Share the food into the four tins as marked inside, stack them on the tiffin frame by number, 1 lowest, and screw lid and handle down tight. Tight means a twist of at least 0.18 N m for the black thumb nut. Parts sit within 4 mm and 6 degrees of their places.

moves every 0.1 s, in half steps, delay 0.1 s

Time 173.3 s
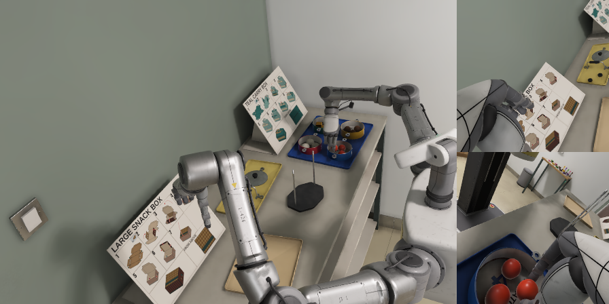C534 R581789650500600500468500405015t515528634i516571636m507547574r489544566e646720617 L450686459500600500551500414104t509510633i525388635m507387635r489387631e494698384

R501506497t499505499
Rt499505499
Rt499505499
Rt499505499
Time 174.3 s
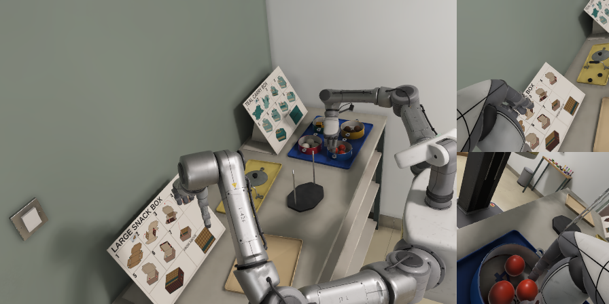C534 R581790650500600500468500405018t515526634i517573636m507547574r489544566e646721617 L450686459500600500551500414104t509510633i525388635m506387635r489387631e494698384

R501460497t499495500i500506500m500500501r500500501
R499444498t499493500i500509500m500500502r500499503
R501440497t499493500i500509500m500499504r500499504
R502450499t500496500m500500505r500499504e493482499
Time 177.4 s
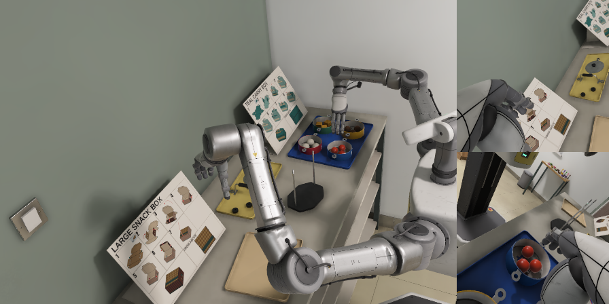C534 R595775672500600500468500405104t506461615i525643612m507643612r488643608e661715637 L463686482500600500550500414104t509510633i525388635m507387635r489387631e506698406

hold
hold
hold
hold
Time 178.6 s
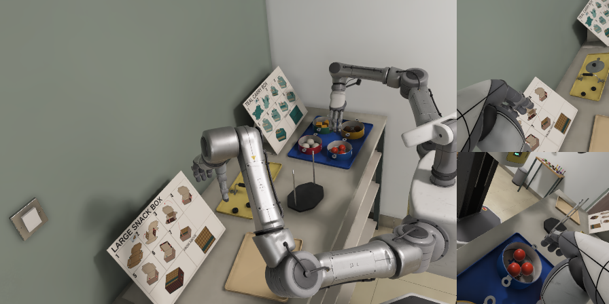C534 R591769671500600500458500409104t506465618i525636618m507637619r489636615e660714637 L462686481500600500550500414104t509510633i525388635m506387635r489387631e506698406

R450496490501538502500t501511507i500489509m500489509r500489509
R453506492501538502500t501511505i500494504m500495504r500495504
R457510490501538502500i500495504m500495504r500495504
R457512490501538502500t500502502i500498501m500499500r500497502
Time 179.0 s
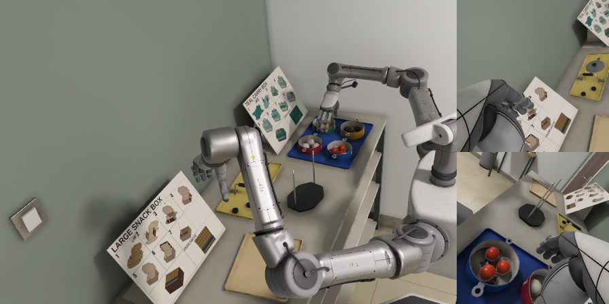C534 R580769669500600500435500424104t507478627i525625627m507626628r489626624e661714637 L462686481500600500550500414104t509510633i525388635m506387635r489387631e506698406

R458512492501538502500t499493496i500497501m500498500
R458514492501538502500t499493496i500498501m500498501
R458516492501538502500t500499499m500498502e497494499
R457518490501538502500t501505501
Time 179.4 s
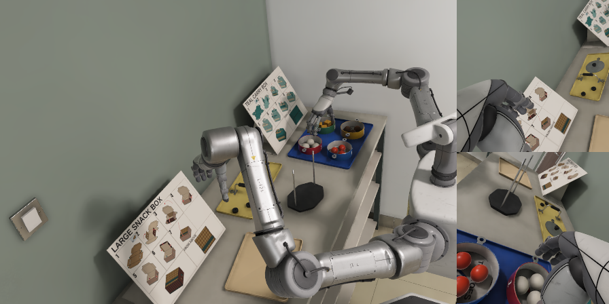C534 R572772668500600500419500442104t507476626i525622629m507623628r489623626e662714637 L462686481500600500550500414104t509510633i525388635m506387635r489387631e506698406

R455520491501538502500t500504501i500499500m500499500
R456524493502538499500t500504502i500498501m500499500
R458528494503536501500t500501500i500500501
R469530493501526502500t500503501i501500500
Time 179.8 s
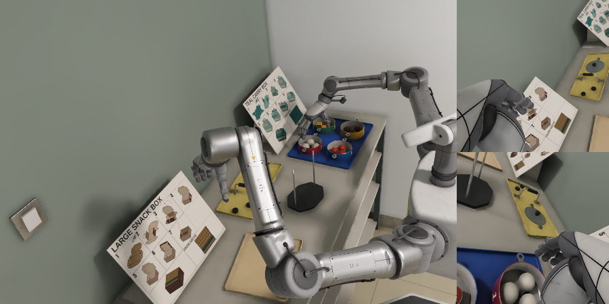C534 R561777667501600500405501469104t508480628i525621630m507622630r489623626e660713637 L462686481500600500550500414104t509510633i525388635m506387635r489387631e506698406

R482528494501514502500t500503501i500499500
R492518497501506502500t500499500i500500499
R498506496i500501500
hold
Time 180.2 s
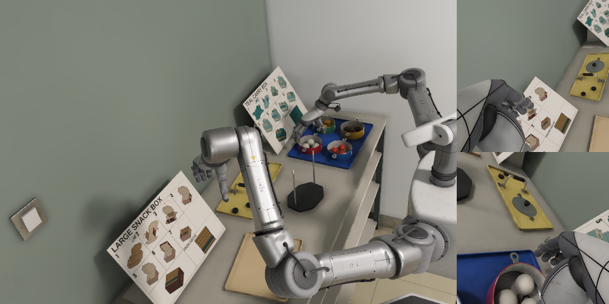C534 R558782666500600500402500479104t508483628i525620630m507621630r489623626e659714637 L462686481500600500550500414104t509510633i525388635m507387635r489387631e506698406

hold
R503506497
R502516495500502500500
R502526495
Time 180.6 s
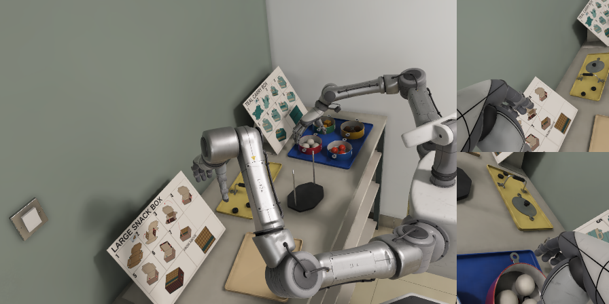C534 R558783666500600500402500479104t508481628i525622630m507621630r489623626e660715637 L462686481500600500550500414104t509510633i525388635m506387635r489387631e506698406

R501528497
R501524497
R501516497
R501508497
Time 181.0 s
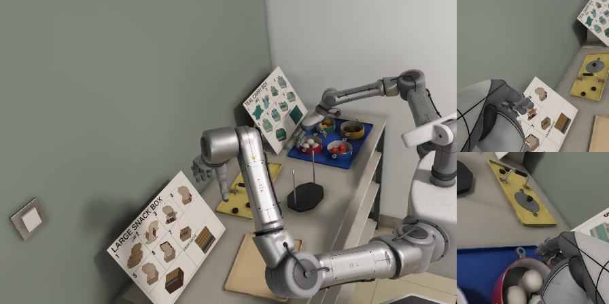C534 R558789665500600500402500480104t508481628i525622630m507621630r489623626e659717637 L462686481500600500550500414104t509510633i525388635m506387635r489387631e506698406

hold
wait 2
Rt500504502i500496502m500497502r500496502
R502498499t501508504i500492504m500494504r500492504
R502500499t501511505i500490505m500491505r500490505
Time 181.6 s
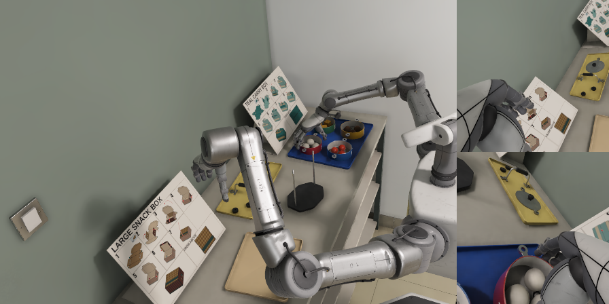C534 R558790665500600500402500480104t508481628i525621630m507621630r489622626e659717638 L462686481500600500550500414104t509510633i525388635m506387635r489387631e506698406

Rt501510504i500490504m500490503r500490503
R501502497t499501499i500500499m500500499r500497502
Rt499508501i499498500m500500499r500499501
Rt500517502i499495501m500498499
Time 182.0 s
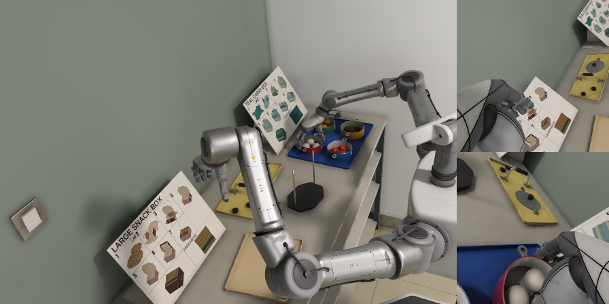C534 R558790665500600500402500480104t509488632i525612634m506614634r489612631e659717638 L462686481500600500550500414104t509510633i525388635m507387635r489387631e506698406

Rt499517503i499493502m500495501r500497501
Rt499515502i500492502m500494501
Rt499515502i500491502
R501496497t499515502m500494501
R501476497t499519504i499490504m500491503
R500450496t499519504
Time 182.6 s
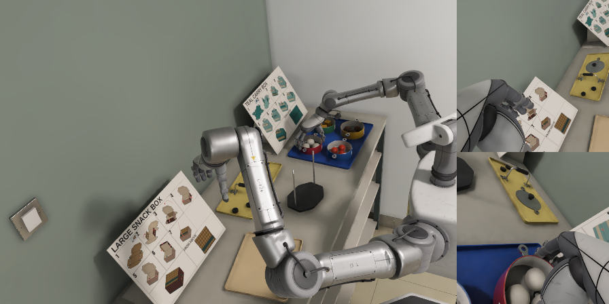C534 R558790665500600500402500480104t509491632i525611634m507614634r488613632e659717637 L462686481500600500550500414104t509510633i525388635m507387635r489387631e506698406

R497420482502502499500t499519504m500492502r501498500e506470493
R492402464t499520503i499488503m500493500e509460490
R488398446500504500500t499521503m500495500r501499500
R485406433500504500500t499521503
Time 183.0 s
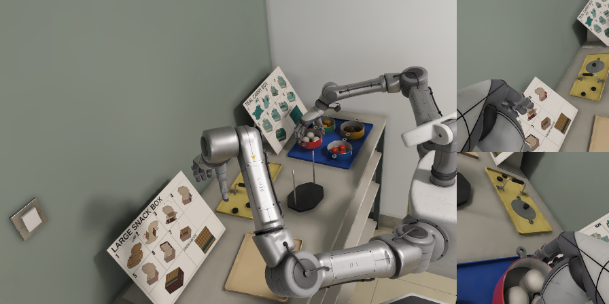C534 R557774661500600501402500481104t509490632i526612635m506613635r489612631e662709635 L462686481500600500550500414104t509510633i525388635m506387635r489387631e506698406

R481416423500504500500t499520503m500493501r500498500
R480420417500504500500t499520503
R479424413500506500500t499520503
R481424413500506500500t499521503r501497501
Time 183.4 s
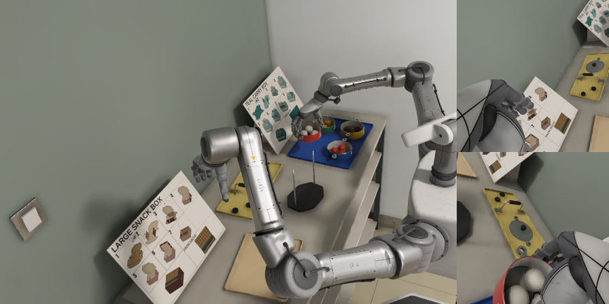C534 R553757645500600501401501485104t509490632i526612635m507614635r488613631e664705634 L462686481500600500550500414104t509510633i525388635m507387635r489387631e506698406

R481426413498506501500t499521503r501496501
R478426412498504501500t499520503
R479432409500504500500t499520503i498489503r501497501e471476497
R478438405500506500500t499521504e465472495
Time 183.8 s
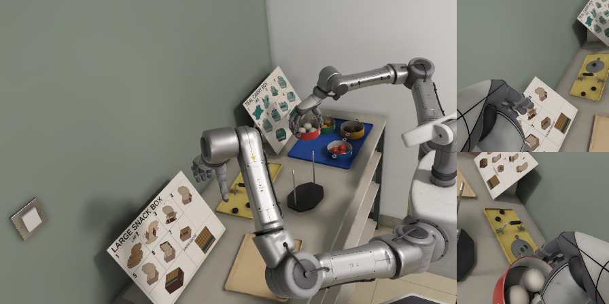C534 R548742626500600500401500489104t509490632i526612635m507614635r489612631e660700633 L462686481500600500550500414104t509510633i525388635m506387635r489387631e506698406

R476454397t499521504e460476497
R475470393498504501500t499521503r501498500e452480499
R474486392498504501500t499521503e445482499
R475496389500506500500t499521503e438484498
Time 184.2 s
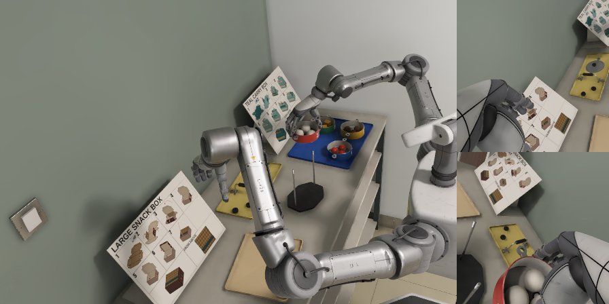C534 R544734608500600501400500492104t509490633i525613635m507614635r489613631e654696632 L462686481500600500550500414104t509510633i525388635m507387635r489387631e506698406

R475506389t499521503r500497501e431486496
R476514397498504501500t499520503e430490495
R483528423t499520503
R491540454t499521503
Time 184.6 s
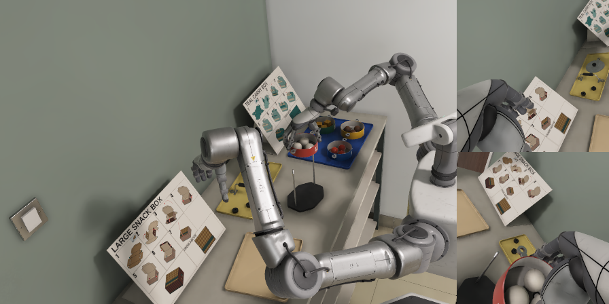C534 R538736583500600500400500496104t509490633i525613635m507614635r488613631e638693631 L462687481500600500550500414104t509510633i525388635m506387635r489387631e506698406

R499544481500500500500t499521503r501498500
R502538495t499521503
R504522498t499520503
Rt499520503r501497501
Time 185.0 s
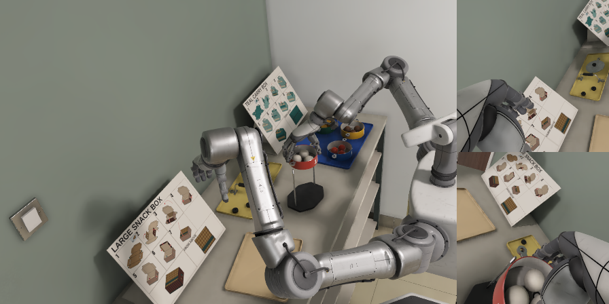C534 R537744579501600501400501497104t509490632i525613635m506614635r489613631e635696632 L462687481500600500550500414104t509510633i525388635m506387635r489387631e506698406

Rt499520503
Rt499521503
Rt499521503
Rt499521503r501498500
R503498501t499521503
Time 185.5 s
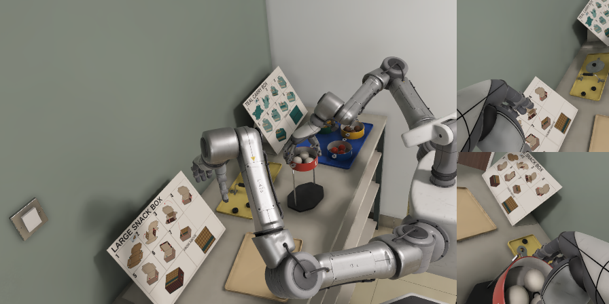C534 R537745579501600500400501496104t509490632i525613635m507614635r489613631e635696632 L462687481500600501550500414104t509510633i525388635m507387635r489387631e506698406

R503498503t499521503
Rt499520503r501497501
Rt499520503
Rt499521503
Rt499521503
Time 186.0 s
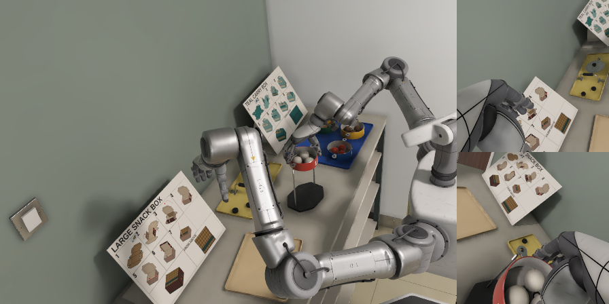C534 R537745580501600500400501496104t509490632i525613635m507614635r489613631e636696632 L462687481500600500550500414104t509510633i525388635m507387635r489387631e506698406

R502502499t499521503
R501512497501502502500t499521503r501498500
R501520497t499521503
R501520497500502500500t499521503
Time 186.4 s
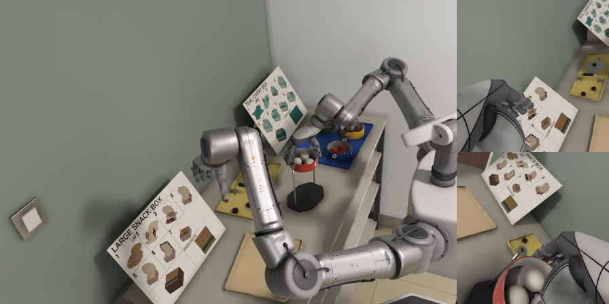C534 R537747579500600501400500497104t509490632i525613635m507614635r489613631e635697633 L462687481500600501550500414104t509510633i525388635m506387635r489387631e506698406

R502516499t499521503r501497501
R504514498t499521503
R504508498t499521503
R502502499t499521503
